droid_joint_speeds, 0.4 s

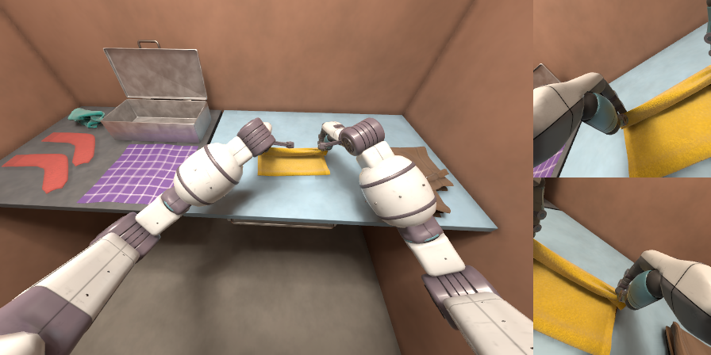R joints 55 32 -24 111 19 -72 27, 805 -204 927, 29 2 -96, 95 9 29, 0, tips 22 57 151, 31 67 155, 6 60 151. L joints 67 24 -47 110 5 -85 53, 792 40 925, 29 1 -96, -96 -6 -29, 0, tips 23 -53 151, 27 -72 155, 6 -68 153. Torso joints 452. Base. Head 3 49. Camera 208 4 1406, 66 3 -75, 5 -100 0

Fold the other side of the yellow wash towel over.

[-0.18, 0.04, 0.03, 0.11, -0.10, 0.13, 0.05, 1.00, 0.000, 0.000, 0.000, 0.000, 0.000, 0.000, 0.000, 0.000, 0.000, -0.10, 0.05, -0.08, 0.10, -0.15, 0.04, 0.09, 1.00, 0.000, 0.000, 0.000, 0.000, 0.000, 0.000, 0.000, 0.000, 0.000, 0.000, 0.000, 0.000, 0.000, 0.00, 0.00]
